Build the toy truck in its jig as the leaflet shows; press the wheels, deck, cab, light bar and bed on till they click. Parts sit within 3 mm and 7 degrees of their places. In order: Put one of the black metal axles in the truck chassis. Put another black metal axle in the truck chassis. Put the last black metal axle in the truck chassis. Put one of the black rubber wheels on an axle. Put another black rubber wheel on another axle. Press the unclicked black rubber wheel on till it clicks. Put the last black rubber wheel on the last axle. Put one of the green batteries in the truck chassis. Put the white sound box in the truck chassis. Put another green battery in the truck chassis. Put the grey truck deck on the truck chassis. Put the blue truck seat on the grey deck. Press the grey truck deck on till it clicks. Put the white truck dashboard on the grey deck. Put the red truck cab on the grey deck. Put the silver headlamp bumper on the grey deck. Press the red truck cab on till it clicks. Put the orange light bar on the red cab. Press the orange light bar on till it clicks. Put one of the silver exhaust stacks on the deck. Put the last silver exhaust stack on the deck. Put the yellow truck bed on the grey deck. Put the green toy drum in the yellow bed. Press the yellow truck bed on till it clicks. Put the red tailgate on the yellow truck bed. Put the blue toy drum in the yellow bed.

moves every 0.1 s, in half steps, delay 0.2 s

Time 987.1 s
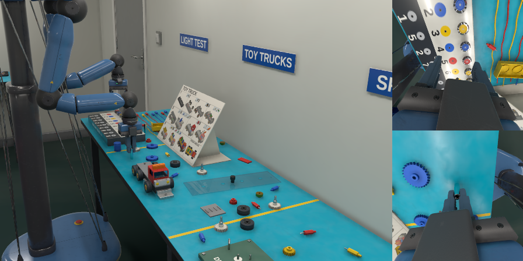C518 R429656660500600500410500457011e353590637 L397631773500600500600500509065e328595740

R519440481
R538440461
R554450439498498501500
R559462423499498503500
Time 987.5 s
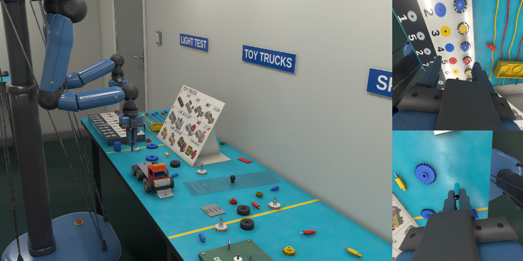C518 R433643656500600501410500457011e355591641 L397631773500600500600500509065e328595740

R553466413499498503500
R545468406
R539476400498498501500
R536488397
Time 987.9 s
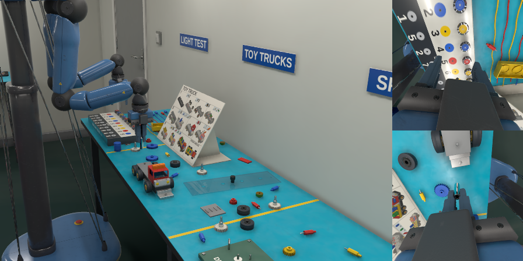C518 R445635637499600501411499455011e368594648 L397631773500600500600500509065e328595740

R536502397498502501500
R535514395499504498500
R528516396498504496500
R519514399497504499500
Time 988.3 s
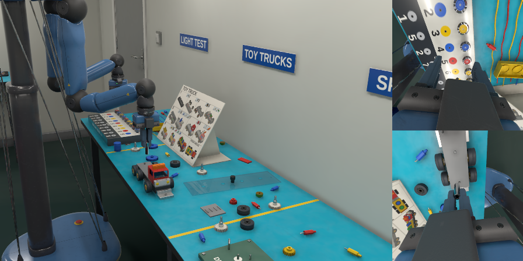C518 R452634617498600501410499456011e379595646 L397631773500600500600500509065e328595740

R509510416497504499500
R504508435
R502504465
R502500490
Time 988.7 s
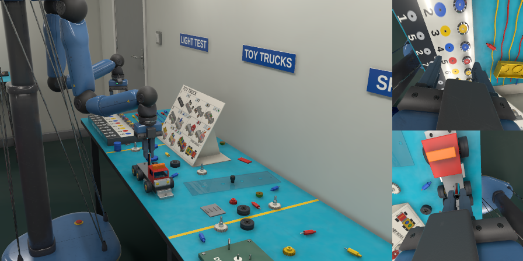C518 R455637596500600500409500458011e390594639 L397631773500600500600500509065e328595740

hold
hold
hold
hold
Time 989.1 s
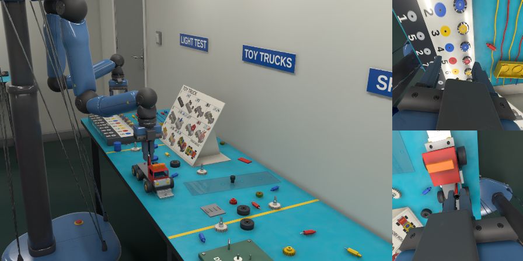C518 R456637594500600500409500458011e391594639 L397631773500600500600500509065e328595740

R498502501
hold
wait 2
R501514497
R502530495
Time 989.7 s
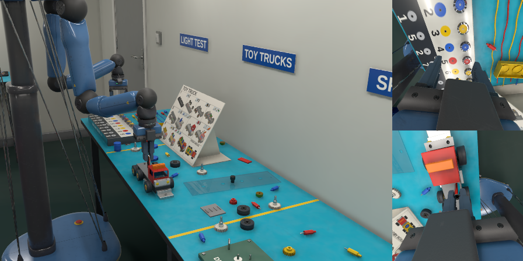C518 R455638594500600500409500458011e391594639 L397631773500600500600500509065e328595740

R502530495
R501522497
R500518500
R498516501
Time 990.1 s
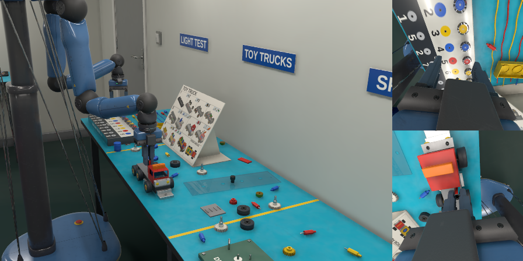C518 R456643594500600500409500458011e391594639 L397631773500600500600500509065e328595740

R500510500
hold
hold
hold
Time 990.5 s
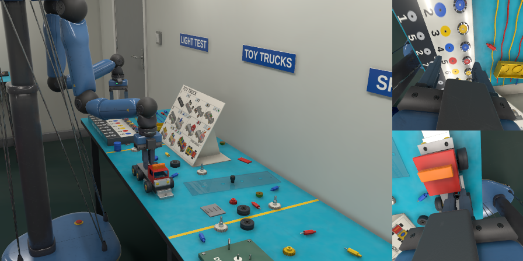C518 R456646594500600500409500458011e390594639 L397631773500600500600500509065e328595740

hold
R500498500502500499510
R500498500502500499509
hold
hold
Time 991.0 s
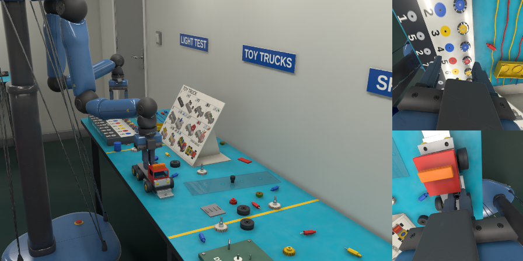C518 R456646594500600501409500458011e390594639 L397631773500600500600500509065e328595740

R500496500 L500496500
R500476500 L500476500503500494500
R503454505 L500452500508500485500
R518448525499498498500 L496436497509500479500
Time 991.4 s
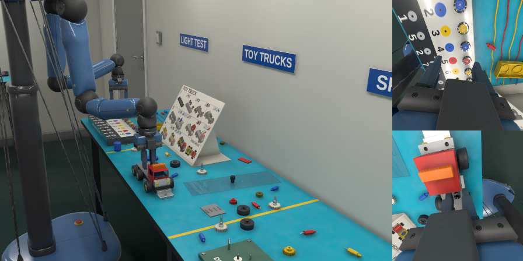C518 R456645594500600501409500458020e391594639 L397630773501600500600499509065e328595740

R534454550501494497500 L494430497511500478500
R546468573503490496500 L494436497510500481500
R553478587503488494524 L495446496508500485500
R551482595504488495500 L497470499504500491500
